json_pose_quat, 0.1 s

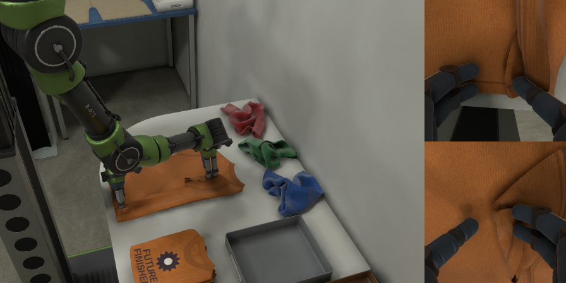R 487 18 28, 0 0 -100, 0 -100 0, 35, tips 0 -26 146, 12 26 147, -12 26 147. L 175 -29 26, 1 -1 -100, 0 -100 1, 35, tips 0 27 146, 12 -25 146, -12 -25 146. Base. Camera 147 -1087 1152, 23 72 -65, 95 -30 0
{"right": {"position": [0.487, 0.018, 0.028], "rotation": [0.001, 1.000, -0.001, 0.002], "gripper": 0.035, "thumb": [0.000, -0.026, 0.146], "index": [0.012, 0.026, 0.147], "middle": [-0.012, 0.026, 0.147]}, "left": {"position": [0.175, -0.029, 0.026], "rotation": [0.003, 1.000, 0.001, 0.003], "gripper": 0.035, "thumb": [0.000, 0.027, 0.146], "index": [0.012, -0.025, 0.146], "middle": [-0.012, -0.025, 0.146]}, "base": [0.000, 0.000, 0.000]}

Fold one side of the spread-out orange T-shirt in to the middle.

{"right": {"position": [0.487, 0.032, 0.028]}, "left": {"position": [0.175, -0.028, 0.026], "gripper": 0.034, "thumb": [0.000, 0.027, 0.145]}}
